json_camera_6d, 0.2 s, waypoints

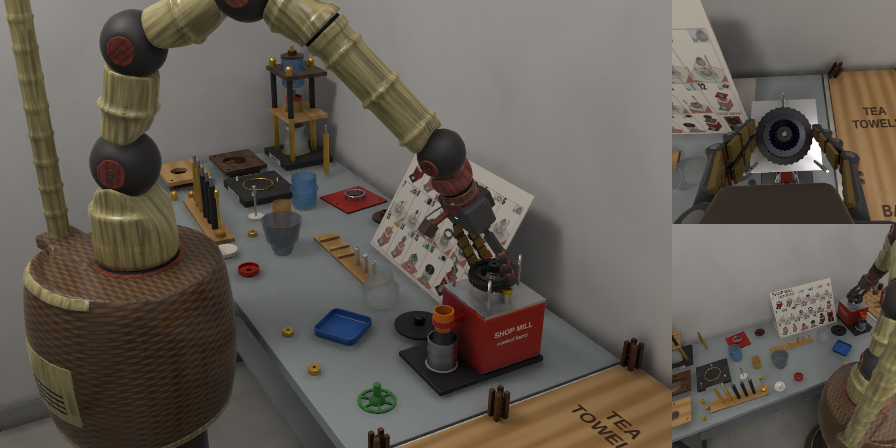R 293 79 1476, 43 71 56, 45 38 -81, 89. Camera 907, -2 -90 -43
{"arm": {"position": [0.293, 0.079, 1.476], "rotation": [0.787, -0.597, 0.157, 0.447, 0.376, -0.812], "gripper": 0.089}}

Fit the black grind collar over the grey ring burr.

{"arm": {"position": [0.292, 0.080, 1.476], "rotation": [0.785, -0.597, 0.166, 0.457, 0.377, -0.805], "gripper": 0.097}}
